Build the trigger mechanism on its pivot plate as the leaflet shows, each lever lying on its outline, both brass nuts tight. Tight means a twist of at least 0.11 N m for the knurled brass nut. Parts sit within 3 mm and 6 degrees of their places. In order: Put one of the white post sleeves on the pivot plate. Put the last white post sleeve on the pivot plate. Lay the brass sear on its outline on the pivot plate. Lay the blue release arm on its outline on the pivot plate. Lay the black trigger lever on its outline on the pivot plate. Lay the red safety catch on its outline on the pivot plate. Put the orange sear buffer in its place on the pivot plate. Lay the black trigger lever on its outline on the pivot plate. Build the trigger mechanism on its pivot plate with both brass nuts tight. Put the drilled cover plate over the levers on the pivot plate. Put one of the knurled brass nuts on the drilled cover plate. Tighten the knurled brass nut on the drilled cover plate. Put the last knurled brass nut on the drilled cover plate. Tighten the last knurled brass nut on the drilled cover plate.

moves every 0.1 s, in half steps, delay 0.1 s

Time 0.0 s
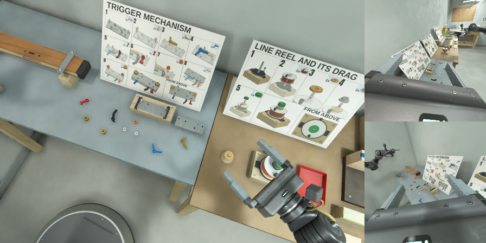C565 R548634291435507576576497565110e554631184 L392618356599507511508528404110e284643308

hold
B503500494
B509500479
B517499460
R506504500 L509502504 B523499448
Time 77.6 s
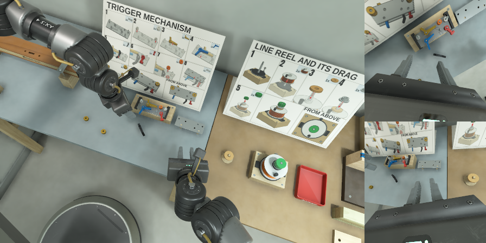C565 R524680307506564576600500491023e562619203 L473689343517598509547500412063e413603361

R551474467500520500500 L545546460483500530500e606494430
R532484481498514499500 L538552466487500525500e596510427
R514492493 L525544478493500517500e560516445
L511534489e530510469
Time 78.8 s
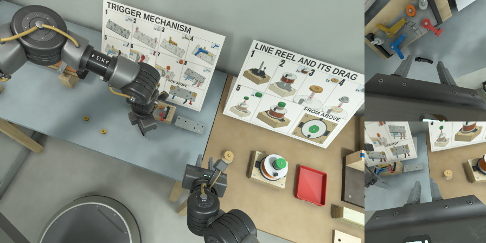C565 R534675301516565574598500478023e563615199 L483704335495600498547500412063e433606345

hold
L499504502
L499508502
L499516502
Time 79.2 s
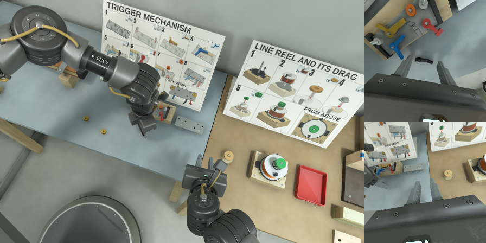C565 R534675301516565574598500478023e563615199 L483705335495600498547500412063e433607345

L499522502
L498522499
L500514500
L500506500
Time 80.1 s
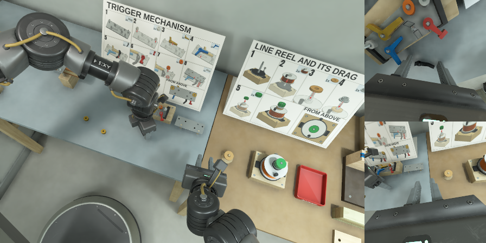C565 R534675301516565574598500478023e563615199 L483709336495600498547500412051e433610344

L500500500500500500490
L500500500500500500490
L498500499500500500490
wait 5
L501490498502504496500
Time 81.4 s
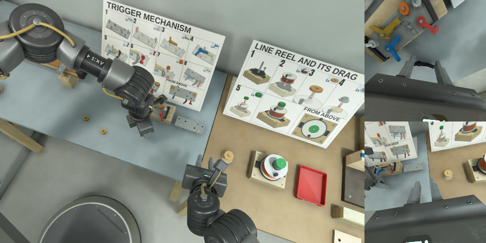C565 R534675301516565575598500478023e563615199 L483705333512599505532501405050e428606350

L503488484513544449500
L503490484507546447500
L503494484504546445500
L502496486500546444500
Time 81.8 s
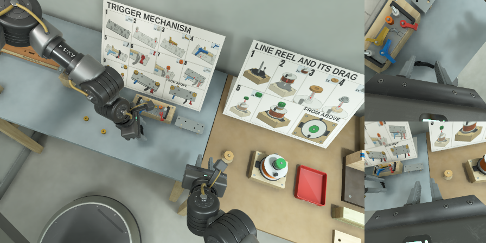C565 R534675301516565575598500479023e563615199 L484703330543590502504500400050e410609361

L500498485495546444500
L498498488491546444500
L500498489488546445500
L501502492485544448500
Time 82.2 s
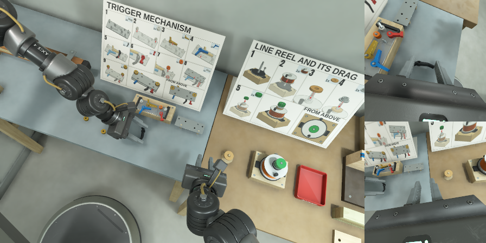C565 R534675301516565574598500478023e563615199 L484703327570568479472499404050e388622367

L500506494486538457500
L497512497487528469500
L499514497493516482500
L499512497497506492500
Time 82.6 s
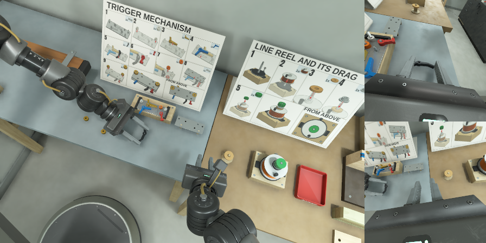C565 R534675301516565574598500478023e563615199 L484705326577548459454500411050e382631365

L499510497499502497500e506506496
L500508500
L500506500
L500504500
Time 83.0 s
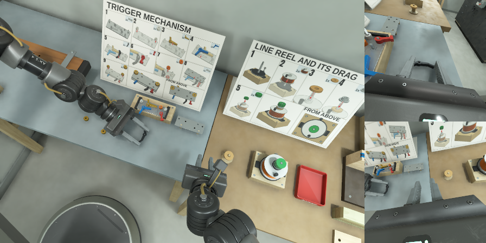C565 R534675301516565574598500478023e563615199 L484706326578547458453500412050e382632364

L500502500500500500514
L500500500500500500510
hold
hold
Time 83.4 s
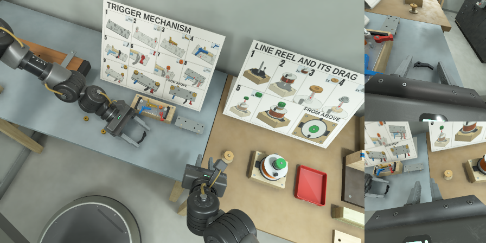C565 R534675301516565574598500478023e563615199 L484707326578547458453500412060e382632364

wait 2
L500488500
L500476500500498500500
L502468501501480503500
L500470500502460505462
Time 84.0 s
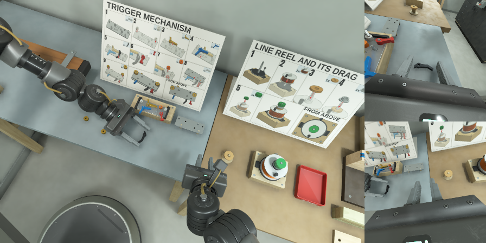C565 R534675301516565574598500478023e563615199 L484703326579548462457500410060e381630365

L500476500503442508500
L500484500502434510500
L499490502501428509500e510542481
L499494502501428509500
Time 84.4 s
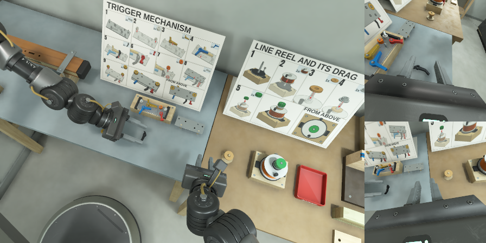C565 R534675301516565574598500478023e563615199 L484699326585553494493500400034e379635363

L501496503498428510500
L501498503498426510500
L499500502496426509500
L496502500493426510500
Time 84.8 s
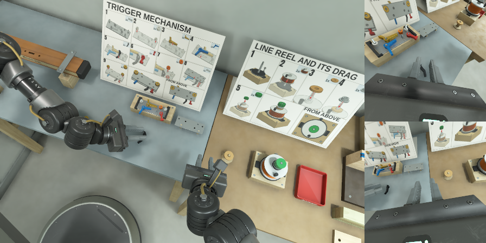C565 R534675301516565574598500478023e563615199 L484698327574558534542500409022e389647355

L497502501493426510500
L499502502494428508500
L499502502495432507500
L497502501494440504500
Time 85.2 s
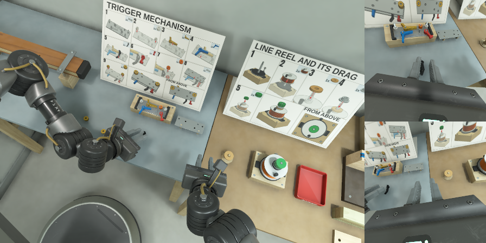C565 R534675301516565574598500478023e563615199 L483699328542565564583500445022e408649345

L498506499495458502500
L500510500497474501500
L500512500
L499512502
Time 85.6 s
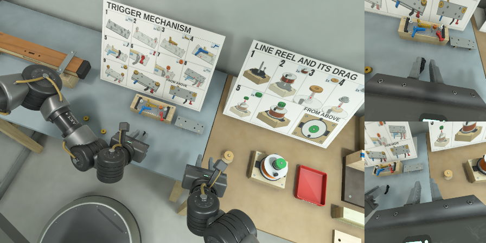C565 R534675301516565574598500478023e563615199 L483700327527567569593500464022e413652339

L500510500
L500506500
L500504500500500500500
hold
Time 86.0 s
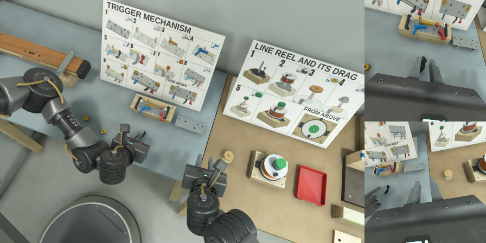C565 R534675301516565574598500478023e563615199 L483702328527567569593500464022e413653338

hold
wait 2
L500504500
L500510500
L501518498
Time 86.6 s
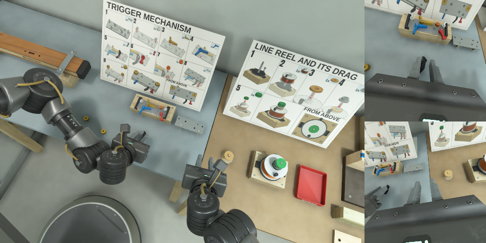C565 R534675301516565574598500478023e563615199 L483703328527567569593500464022e413653338

L499522497500498500500
L498520499
L500514500
hold
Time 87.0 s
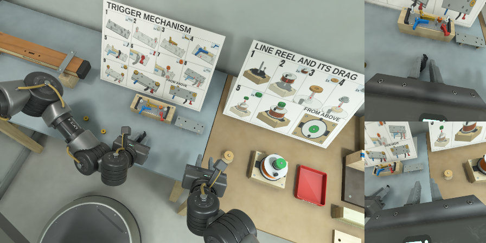C565 R534675301516565574598500478023e563615199 L483707327526567570594500465022e412655336

hold
hold
L500500500500500500478
hold
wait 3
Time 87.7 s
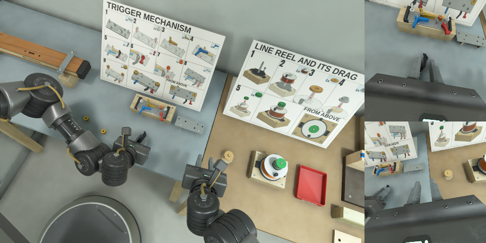C565 R534675301516565574598500478023e563615199 L483707327526567570594500465009e412655336

hold
hold
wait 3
L498490499
L499476502
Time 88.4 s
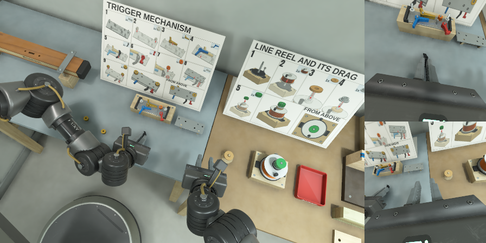C565 R534675301516565574598500478023e563615199 L483707327526567570594500465006e412655336

L506456516
L515442530500496500500
L527440555500492500500
L536448569500490500500
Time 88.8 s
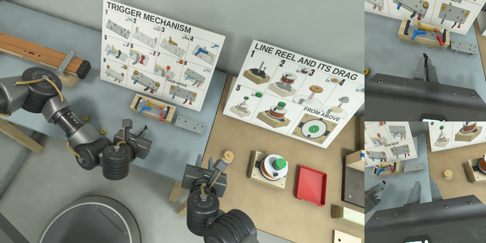C565 R534675301516565575598500478023e563615199 L486696333525567570594500467006e413652339

L537460576500490500500
L534472569502490501500
L523488549
L514502528
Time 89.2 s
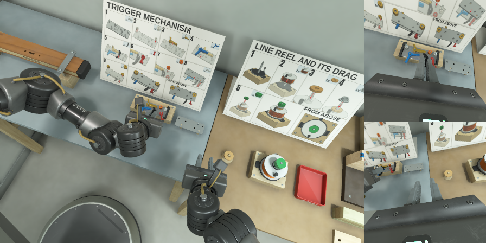C565 R534675301516565574598500478023e563615199 L493690347519567572596501473006e413653338

L506512511501500498500
L503512503
L500510500
L499508497
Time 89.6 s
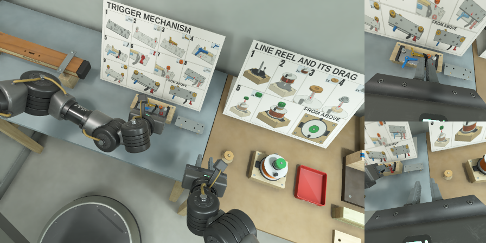C565 R534675301516565574598500478023e563615199 L493693348520567572596500473006e413654337

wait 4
L500500500
hold
hold
L500500500500498500500
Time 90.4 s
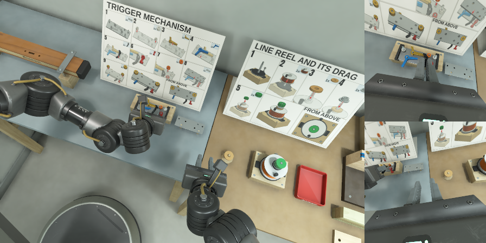C565 R534675301516565574598500478023e563615199 L493693348520567572596500473006e413654337

L501502498500496500500
L503504499
L501504498500498500500
L500504500
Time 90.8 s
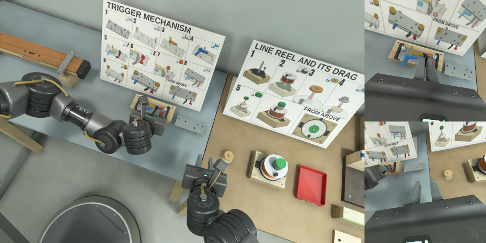C565 R534675301516565574598500478023e563615199 L494694348518567572597500475006e414654336

L500504500
L499504502
hold
L498502499
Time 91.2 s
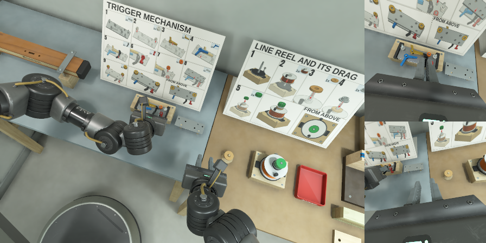C565 R534675301516565574598500478023e563615199 L494695348518567572597500476006e414655336

L498504499
L500506500
L500508500
L500508500
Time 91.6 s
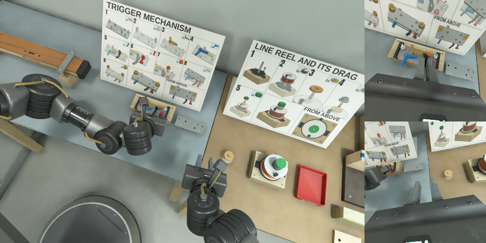C565 R534675301516565574598500478023e563615199 L494696348518567572597500475006e413655335

L498510499
L500508500
hold
L500502500
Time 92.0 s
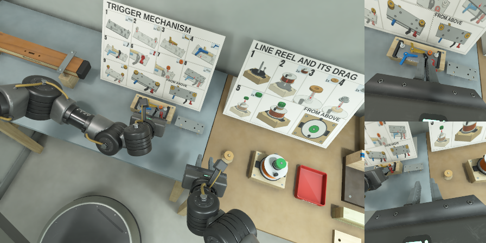C565 R534675301516565574598500478023e563615199 L494698348518567572597500476006e413656335

hold
hold
L500500500500500500514
L500500500500500500505
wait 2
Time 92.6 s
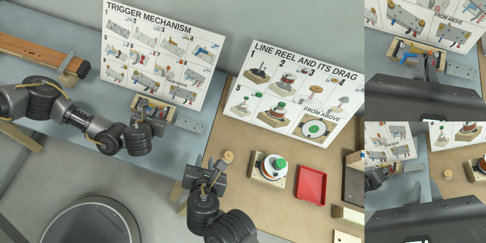C565 R534675301516565574598500478023e563615199 L494698348518567572597500476011e413656335

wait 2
L498492499
L501484498
L512478492500502500500
L526478485500504500500
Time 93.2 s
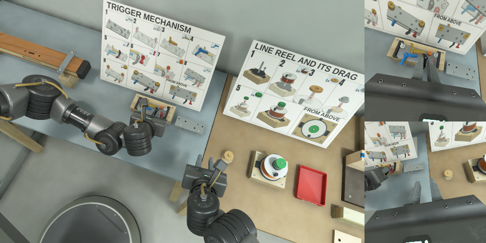C565 R534675301516565574598500478023e563615199 L494695347519567572597500475011e414655335

L541484476500506500500
L549494471500508500500
L545510471500508500500
L535520480500506500500
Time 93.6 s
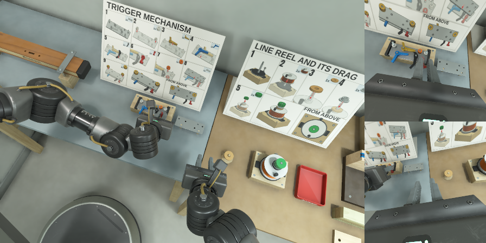C565 R534675301516565574598500478023e563615199 L502693343521567571596500471011e420655329

L518524488
L506520496
L501514498
L500508500
